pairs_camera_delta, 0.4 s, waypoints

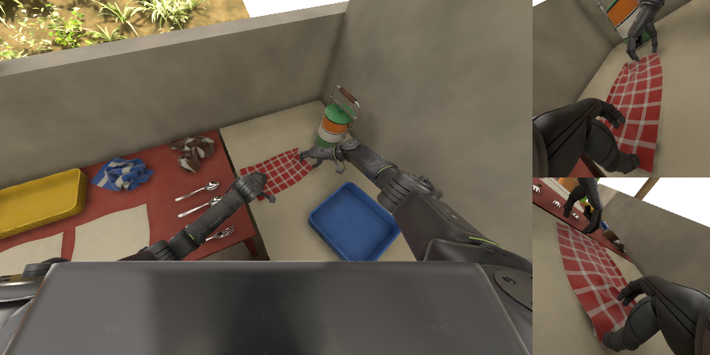R 190 -67 813, -25 39 89, -89 -46 -5, 49, tips 12 8 104, 20 70 105, 5 71 105, -9 34 56, -18 33 51. L -20 45 726, 0 50 87, -25 84 -48, 49, tips 12 -9 104, 20 -70 105, 5 -70 105, -8 -34 56, -17 -32 50. Base. Head 0 60. Camera 1492, 0 -50 -87

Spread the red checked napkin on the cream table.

R: position x=+5 y=+7 z=-2 grip=+1 thumb thumb_x=+0 thumb_y=+0 thumb_z=+0 index index_x=+0 index_y=+0 index_z=+0 middle middle_x=+0 middle_y=+0 middle_z=+0 ring ring_x=+0 ring_y=+0 ring_z=+0 little little_x=+0 little_y=+0 little_z=+0 | L: position x=+0 y=+0 z=+0 grip=-1 thumb thumb_x=+0 thumb_y=+0 thumb_z=+0 index index_x=+0 index_y=+0 index_z=+0 middle middle_x=+0 middle_y=+0 middle_z=+0 little little_x=+0 little_y=+0 little_z=+0 | base forward=+0 left=+0 turn_left=+0.0 | head pan=+0.1 tilt=+0.0
